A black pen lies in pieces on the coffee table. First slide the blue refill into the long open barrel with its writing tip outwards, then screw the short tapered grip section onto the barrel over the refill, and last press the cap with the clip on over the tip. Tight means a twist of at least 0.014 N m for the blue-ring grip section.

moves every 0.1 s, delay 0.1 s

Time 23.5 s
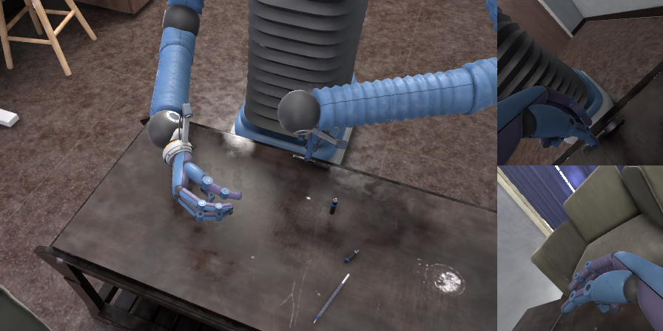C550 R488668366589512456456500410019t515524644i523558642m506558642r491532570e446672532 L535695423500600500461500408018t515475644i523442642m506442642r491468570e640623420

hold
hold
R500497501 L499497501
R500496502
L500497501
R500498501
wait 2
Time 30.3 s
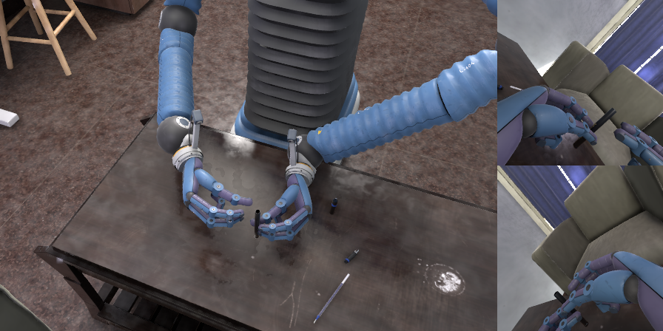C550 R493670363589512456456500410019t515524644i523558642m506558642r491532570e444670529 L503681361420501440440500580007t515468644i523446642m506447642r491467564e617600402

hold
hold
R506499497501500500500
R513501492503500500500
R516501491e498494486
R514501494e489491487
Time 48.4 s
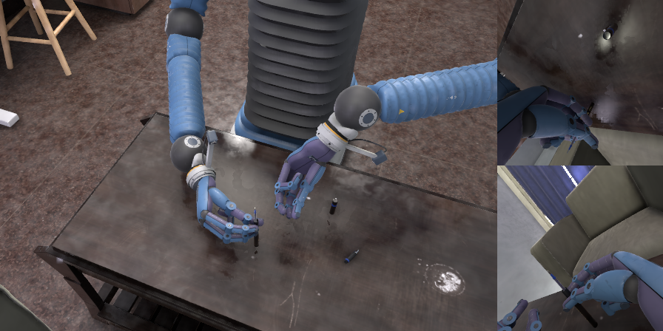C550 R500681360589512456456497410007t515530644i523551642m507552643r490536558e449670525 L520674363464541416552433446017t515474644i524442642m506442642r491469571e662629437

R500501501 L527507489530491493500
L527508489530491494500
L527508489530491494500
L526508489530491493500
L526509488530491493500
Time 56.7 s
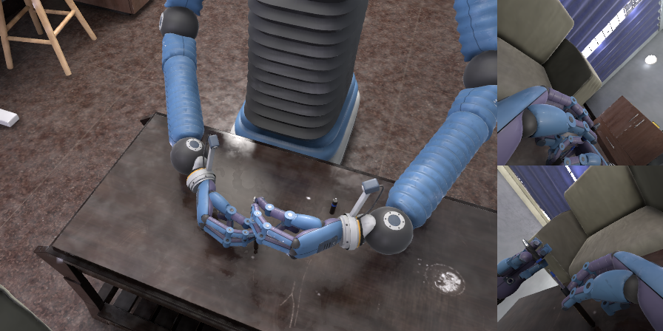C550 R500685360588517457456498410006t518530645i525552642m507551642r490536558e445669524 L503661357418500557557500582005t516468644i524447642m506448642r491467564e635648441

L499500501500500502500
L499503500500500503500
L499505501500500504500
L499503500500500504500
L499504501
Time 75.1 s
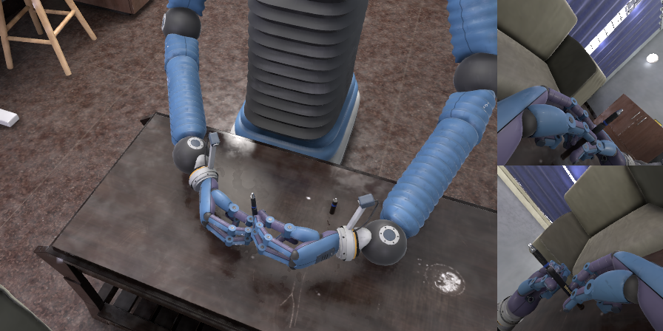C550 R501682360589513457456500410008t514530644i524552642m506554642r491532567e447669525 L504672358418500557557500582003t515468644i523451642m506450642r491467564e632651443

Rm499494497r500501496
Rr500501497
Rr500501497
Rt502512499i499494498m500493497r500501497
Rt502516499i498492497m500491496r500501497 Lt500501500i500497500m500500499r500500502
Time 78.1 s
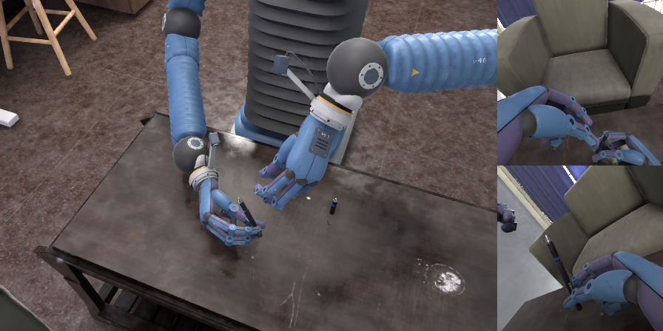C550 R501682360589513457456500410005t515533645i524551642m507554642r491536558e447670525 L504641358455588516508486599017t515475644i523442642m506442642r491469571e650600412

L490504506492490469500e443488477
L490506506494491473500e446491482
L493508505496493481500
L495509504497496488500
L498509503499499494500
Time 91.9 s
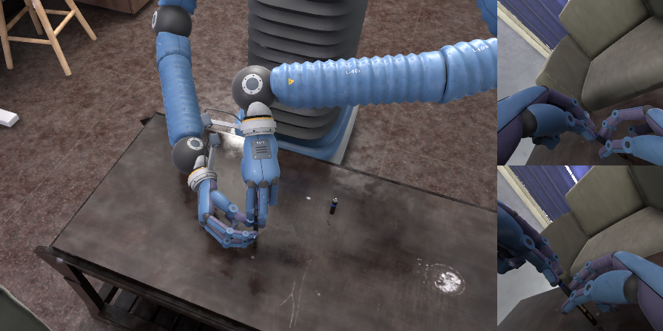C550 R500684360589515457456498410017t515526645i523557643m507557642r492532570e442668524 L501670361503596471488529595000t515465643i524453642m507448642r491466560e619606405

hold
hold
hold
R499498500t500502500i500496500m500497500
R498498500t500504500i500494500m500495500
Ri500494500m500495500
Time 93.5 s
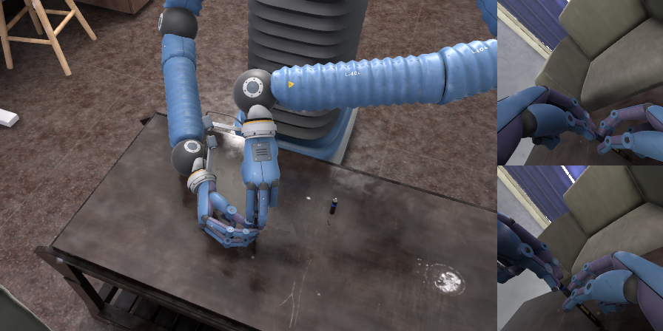C550 R500684359589512457456500410007t515529644i524551643m506552642r491533563e445669524 L501672361502596470489530595000t515464643i524453642m507448642r491466560e619606405

L502498501500517500500
Rr500501497 L503498500500521500500e525486500
R500498501 L503498500500524501500t500495500m499504498
Rr500502498 L503498500500526501500t500494500i499504499m499505498
L503499500500527500500t500493500r500499499e528483501
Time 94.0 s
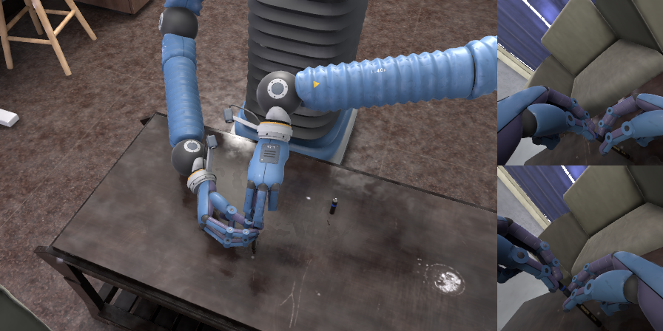C550 R500684359589512457456500410007t514529644i523551643m506552642r491534559e445669524 L501672361493596471519530594000t515464643i524453642m506448642r491466560e631600405

L502498500500527500500i499504498
L502498499501527501500r500499498
L503498499501527501500e519478499
L502498498500527501500
L501498498500528500500
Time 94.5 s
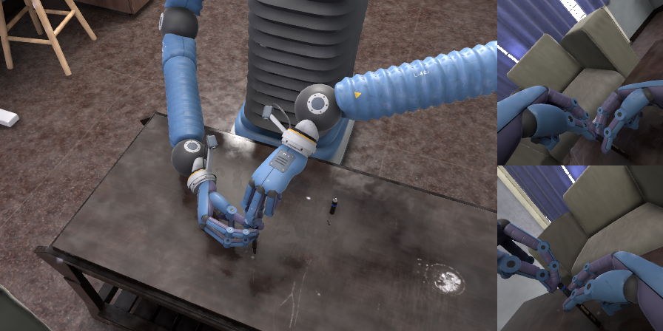C550 R500684359589512457456500410007t515529644i523551643m506552642r491536558e445669524 L502672361481596478561529574000t515463644i524455641m506448642r491465558e644590405

L502499498501528500500
L501498498501527501500e488452485
L500498498501526501500
L500498498500526500500
L500498497500525500500
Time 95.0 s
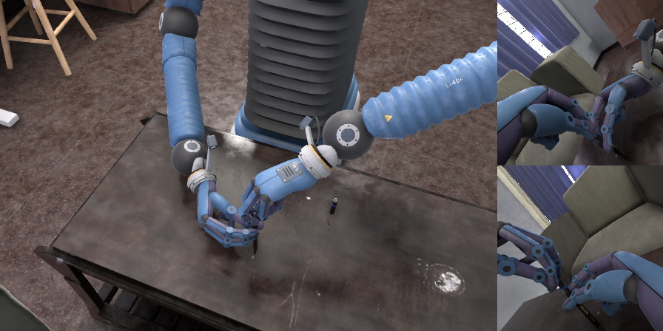C550 R500684360589512456456500410007t514529644i523551643m506552642r491536558e445669524 L502672360472595490588530537000t515462644i524455641m506448642r491465558e642569400

R500498501 L501498497501525500500
L501498497501526500500
L500497497500527499500e448472492
L499498497500527499500e460492495
L499498498500527499500e468507496
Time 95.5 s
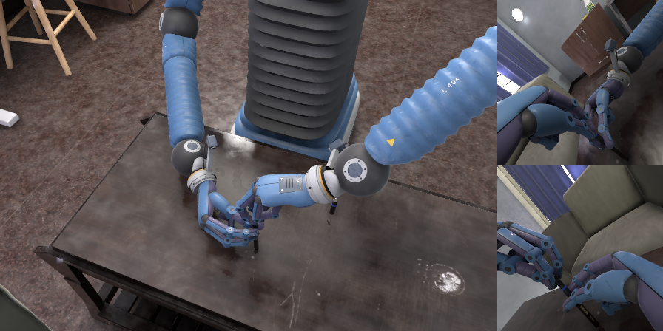C550 R500684360589512457456500410007t514529644i523551643m506552642r491536558e445669524 L503672359469595503595531493000t515462644i523456641m506449642r491465558e619544393

R500498500 L500498498500527499500e475516497
L499498498500527499500e476524497
L498499499501527500500t500495499i499502500m500504498e477530498
L497498499501527500500e475533499
R500498501 L498499499500526500500t500495499m500504499e475534500
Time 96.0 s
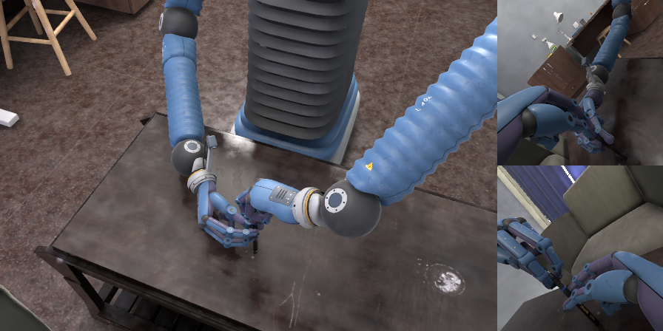C550 R500684359589512456456500410007t514529644i523551643m506552642r491536558e445669524 L502672358475595517581530449000t515461644i523456641m506450642r491465558e608551392

L497498499500526500500t500494500i500502500e472534502
L497498500500526500500m500504499e469536502
L497498500500526499500t500494499i500503499e466533504
L498499500500524499500
Rt503514500 L497499501500520500500
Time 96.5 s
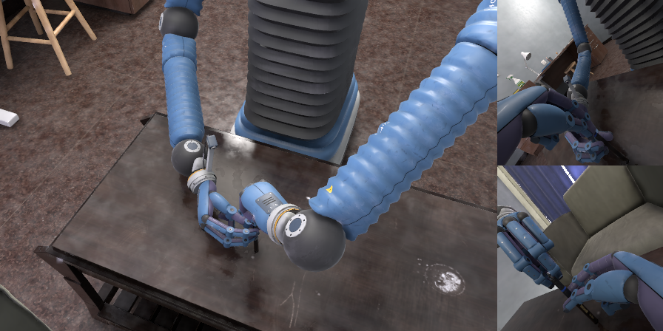C550 R500684360589512457456500410007t514529644i523550642m507552642r491536558e445669524 L502672358486595527548530418000t515459644i524457642m506453641r491465558e595566392

L497498501500515500500t501494499i498504499m500503499
L499499502500510500500m500504499
L499498501499506500500
Lt501496500i499503499m501503500
L500498501500501499500t501497500m501502500r500501502
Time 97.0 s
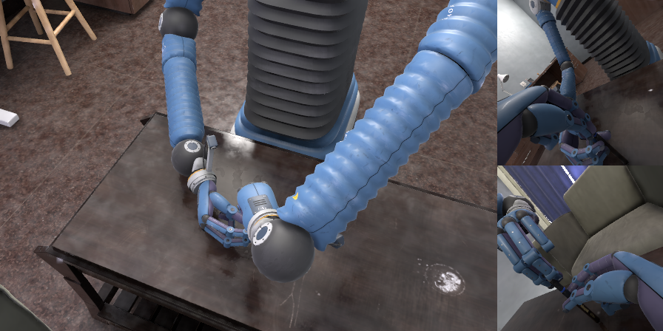C550 R500684360589512457456500410008t514529645i523550642m507552642r491536558e445669524 L502672358492595529526530408000t514460643i523458642m505454642r491465558e584570394

Lr500501504
Lt501496500m500502499r500501504
L500498501t501494499
L500495502
L500490502r500500499
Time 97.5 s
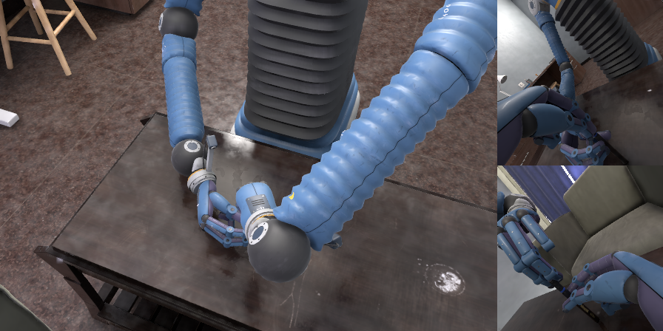C550 R500684360589512457456500410008t514529645i523550642m507552642r491536558e445669524 L501672358493595530526530408000t514460643i524458642m506454642r491466562e583570394

L501484502i499504499m500503499
L501480503t501497500i500503499m500502499
L500480504t501497500r500501501
L500482503t501503500i500497499m500499500r500501503
L500489502m499500500r500502505
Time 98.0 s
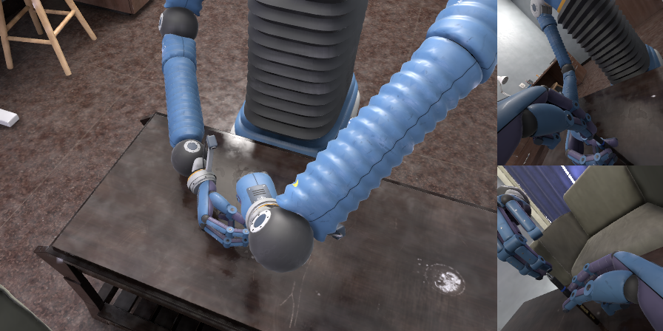C550 R500684360589512457456500410007t515529645i523551642m506552642r491536558e445669524 L502665359493595529526530408000t514459643i525458643m506455642r491466561e587564393

Lm500501500r500501506
Li499500500r500501505
Lt500502500
Lr500501502
Lm500501499
L500496501t500504501i500499500m500499500r500500501
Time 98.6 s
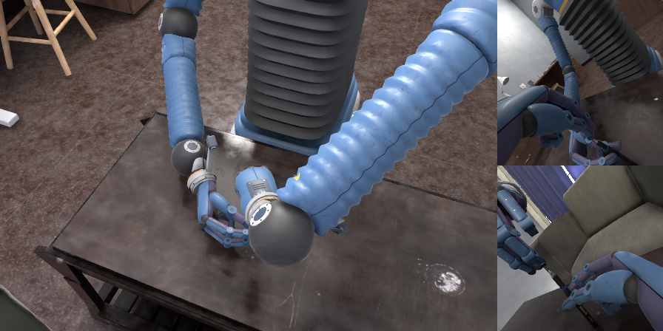C550 R500684360589512457456500410007t515529645i523551643m506552642r491536558e445669524 L502663359493595530526530408000t515460643i524454643m506454643r491468569e588563393

L500494501t500509501i500494499m500494499
L501492501501498501500t500513501i501489500m500489500
L502492501503494502500i499491500
L504493501507487505500i499494500m500495500
L505495501511480507500t500503500
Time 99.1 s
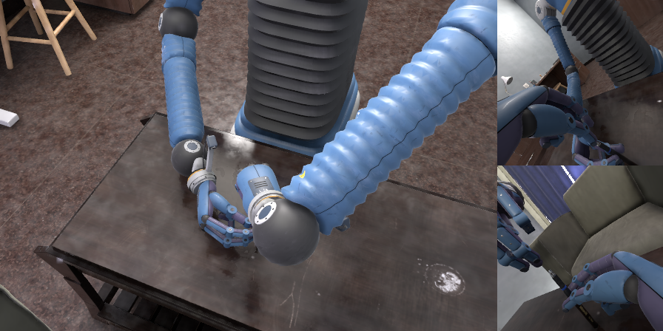C550 R500684360589512457456500410007t515529645i523551643m506552642r491536558e445669524 L502660359491595531529532410012t515471644i525444643m506444642r491469570e590562392

R500498501501501500500 L507495501515475508500
R501498501502503500500 L507495502518473508500e540523504
R500498501502505499500 L506495502517475508500
R501497502502505499500e493497500 L505496502515479506500
R501496502503506499500e505504504 L504497503514482505500
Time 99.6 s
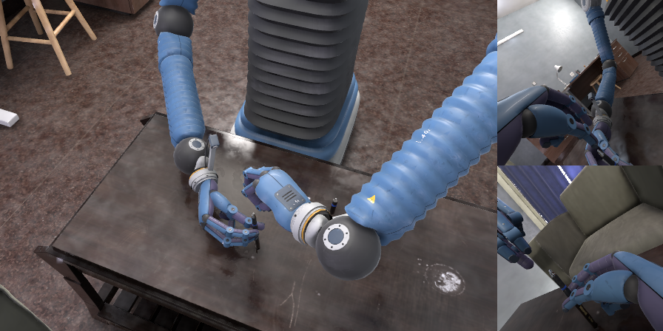C550 R500684359588512453453502412007t515529645i523551643m506552642r491536558e441667524 L503658360464582544555557439016t515473644i523442642m506443642r491469570e610570393

R503495502504507499500e534516510 L504497503515481506500
R504495502504509498500t500514498i499493497m499494497e563524515 L506498504519477507500
R501497502504509499500e564520513 L507499504522475507500
R500498502503507499500 L507500504523474507500
R499499501502504499500 L505501505523474507500
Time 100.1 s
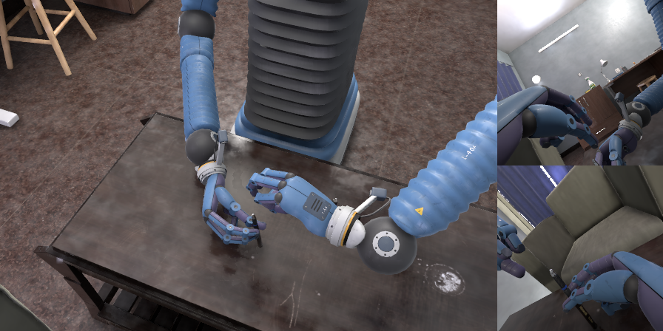C550 R501683359581514443442509419007t514529644i524551643m506552642r491536558e460675531 L505656361438562548563576484016t515473644i523442642m506443642r491468570e630581398

L505502506524474507500
L505503507524474507500
L505505507523474507500
R500497501 L505506507523475508500e530538529
L504507508523475508500e526542532
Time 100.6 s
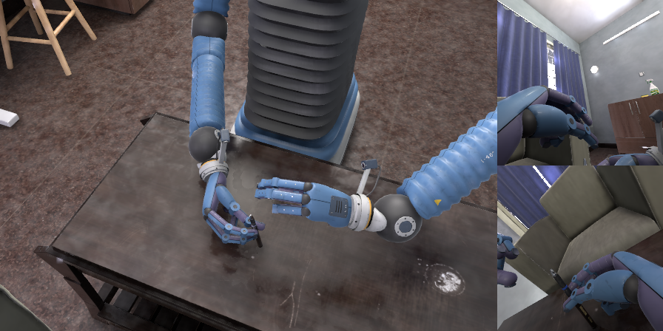C550 R500684359579515441439511421007t514530644i524551643m506552642r491536558e466676532 L506657363413535534547577544016t515473644i523442642m506443642r491468570e650597410

L503508508523474508500e523546536
L503508509523474508500e519550541
L502509509522474509500e513553543
L502509509521474509500e506552542
L501511510519473509500e498550539
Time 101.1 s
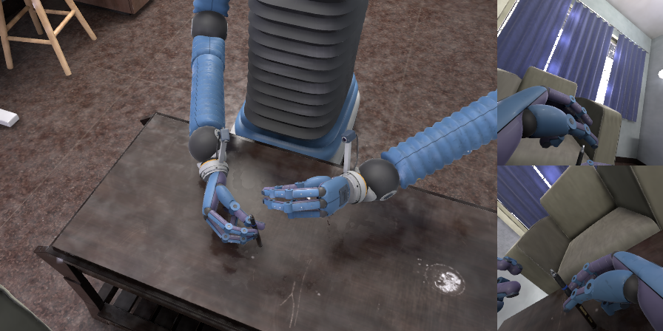C550 R500683360579515441439511421007t514530644i524551643m506552642r491536558e466676532 L508660364401513501508553584016t515473644i523442642m506443642r491468570e662619429

R500498500 L501510510518471509500e490545535
Rt502513500m500494497 L500511510518470509500e483542530
L499512509519470508500e475540526
L498512509518472508500e471538523
L498510507515475507500
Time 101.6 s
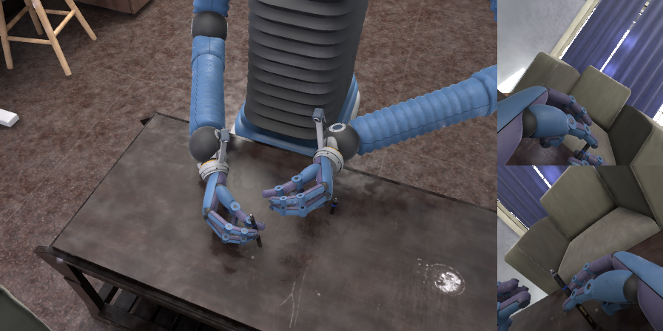C550 R500684359579515441439511421007t515530645i524551643m506552642r491536558e466676532 L509666366411505456457520588016t515473644i523442642m506443642r491468570e658641446

L497509504511481505500
L494508500507488503500
L493507498504493501500
L493505496
L495502497
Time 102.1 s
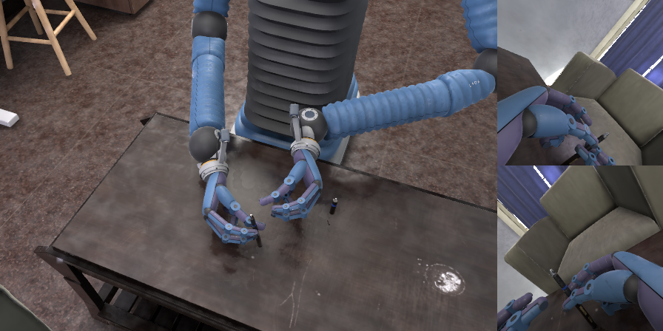C550 R500683359579515441439511421007t515530645i524551643m506552642r491536558e466676532 L508672366426509433433500574016t515473644i523442642m506443642r491468570e646653453

L497500499
hold
hold
hold
L496496497502500496500
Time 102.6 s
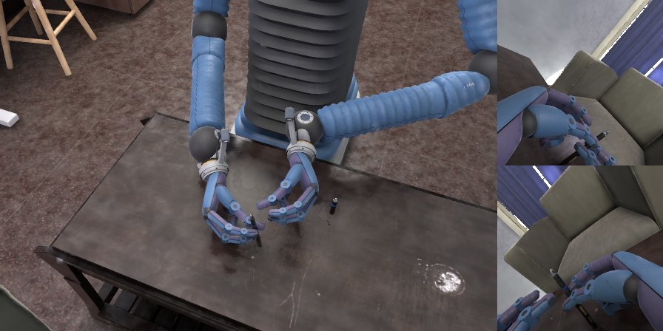C550 R500683359579515441439511421007t515530645i524551643m506552642r491536558e466676532 L507673365427509433432500574016t515473644i523442642m506443642r491468570e644653453

L491494494504499492500
L489493493505499490500
L489495494505499490500
L490497492503500493500e489496488
L491500492e489498491
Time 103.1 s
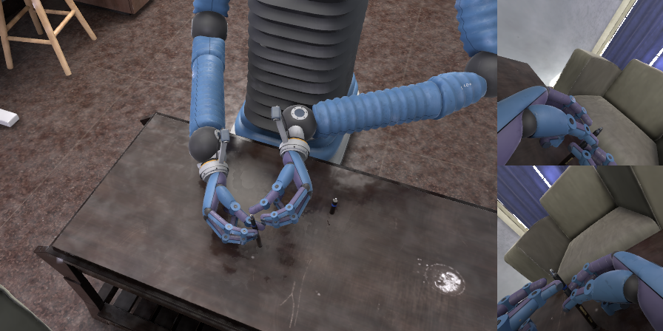C550 R500683359579515441439511421007t515530645i524551643m506552642r491536558e466676532 L503672362430524433432504573016t515473644i523442642m506443642r491468570e640652449

L493500493e490500495
L494500496e491501498
Le494501499
R500498501 L499499500
hold
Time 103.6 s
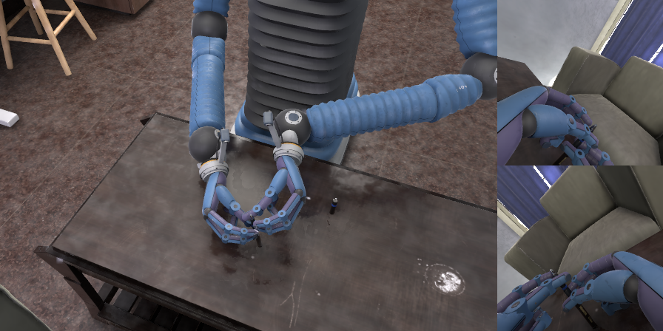C550 R500683359579515441439511421007t515530645i524551643m506552642r491536558e466676532 L500673359430525433432504573016t515473644i523442642m506443642r491468570e636652446

L500498500500499500500
hold
hold
L500498501t500496500i500503500m500504500
Lt500495500i500505500m500505500
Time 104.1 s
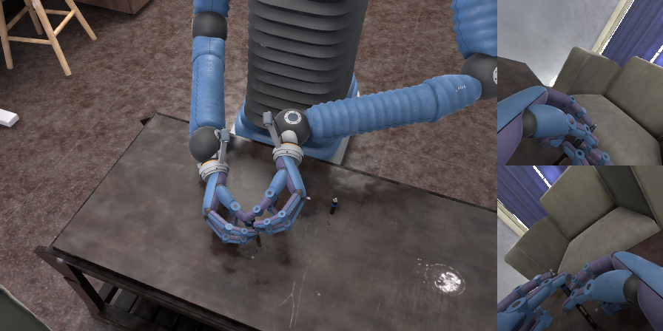C550 R500683359579515441439511421007t515530645i524551643m506552642r491536558e467676532 L500673359430525433431504573016t515473644i523442642m506443642r491468570e636652446

Lm500505500
Ri498492496 Lt500500499i500505500m500505500
Lt500501500i500505500m500500499
Lt500496500i500501499m500501499
Lt500491500i499501498m500503498r500499497
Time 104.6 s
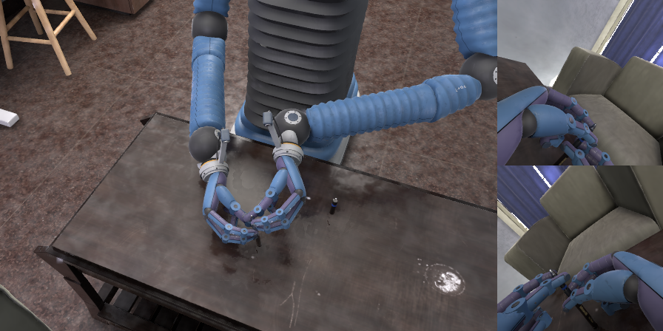C550 R500683359579515441439511421007t515530645i524551642m506552642r491536558e467676532 L500673359430525433431504573009t515472644i524449643m506448642r491468570e636652446

Lt501488499i499502498m500504498r500500496
Lt501491500r500500496
Lt501492500i499505499m499505498r500499496
Lm499506498r500499496
Li499505498r500499497
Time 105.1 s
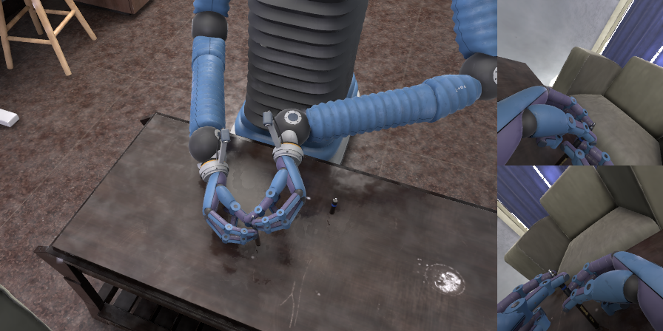C550 R500683359579515441439511421007t515530645i524551642m506552642r491536558e467676532 L500673359430525433431504573006t515469644i524447642m506448642r491467564e636652446

Lr500499497
Rt501510499i498494498m500496498
Rt500503500i499498499m500498499 Lt501491499r500499497
Rt500499500i500501500m500501500
Lr500499498
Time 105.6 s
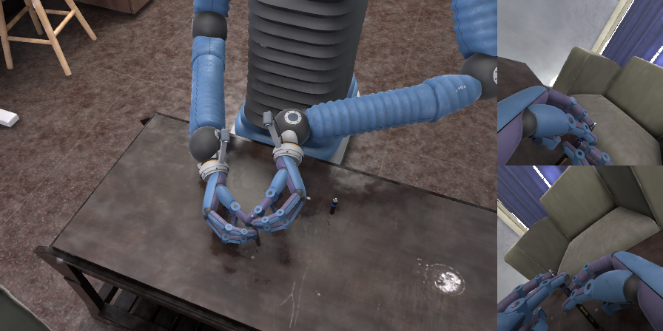C550 R500683359579515441439511421009t515529645i523552643m506552642r491536558e467676532 L500673359430525433431504573006t515469644i524448642m506448642r491466560e636652446

Ri500501500m500501500
Rt500499501m500501500
Rt500498501i500502500m500502500
Rt500498500
Rm500502500r500500501
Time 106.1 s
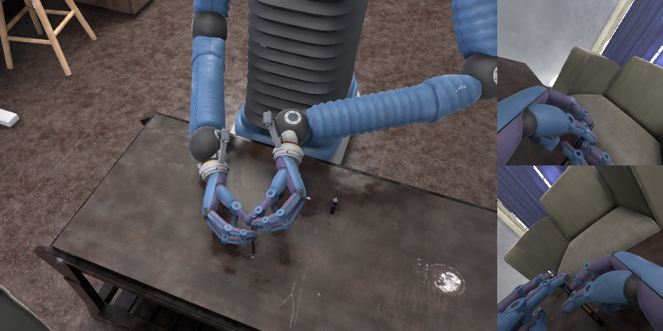C550 R500683359579515441439511421013t515526645i524554643m506555642r491536558e467676532 L500673359430525433431504573006t515469644i524447642m506448642r491465558e636652446

R500498501499500500500i500503499m500502499r500498505 L500498501499500501500
R500499501497500500500m500502500r501496508 L500498502498500502500
R500499501495500500500i500502500m500501500r500496508 L501499503497500503500
R500499501493500499500r500498506 L502500503495500504500
R500499501492500498500r500500504 L502501503494500505500
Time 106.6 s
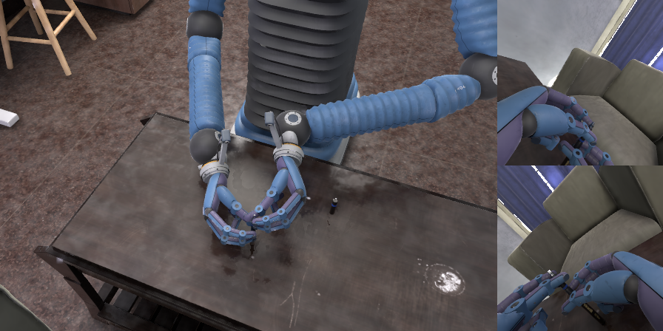C550 R501683359579512440439507421017t514525645i524558642m506557642r491531567e463676532 L500673359430521432431504572006t515469644i524447642m506448642r491465558e636653447

R498500502493500498500 L502500504494500506500
R498500502495500499500 L501499503495500504500
R499500502496500499500r500500501 L501499502497500502500
L500499501498500501500
hold
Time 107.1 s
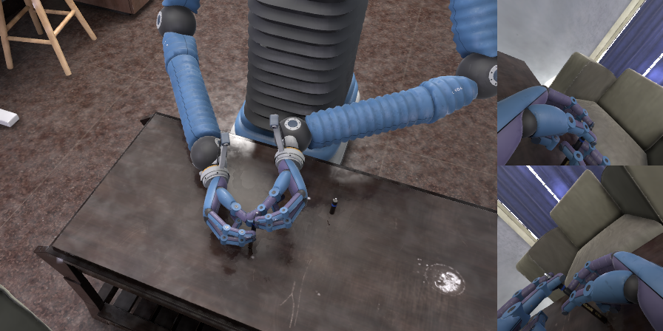C550 R500684360579504439439500421017t514525645i524558642m506557642r491532570e443669528 L501673360429510431431506572006t515469644i524447642m506448642r491465558e636655450

R500497501
R500497501 L500497501
hold
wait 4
L500498501500500499500
L500498501500500497500
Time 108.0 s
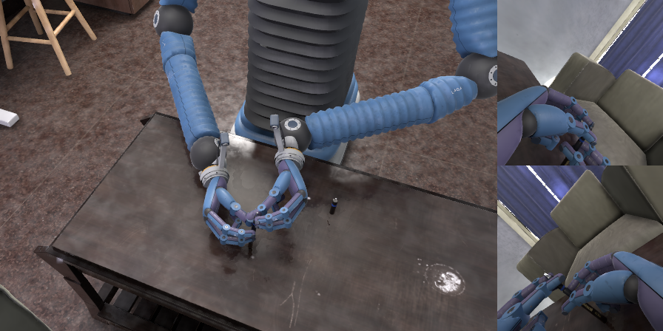C550 R500684360579504439439500421017t514525645i524558642m506557642r491532570e441668527 L501673360429510431431506572006t515469644i524447642m506448642r491465558e636655450

L500497501499500495500
L499497501499500494500
L499497500499500495500
L500497500500500496500
L500499501e500497496
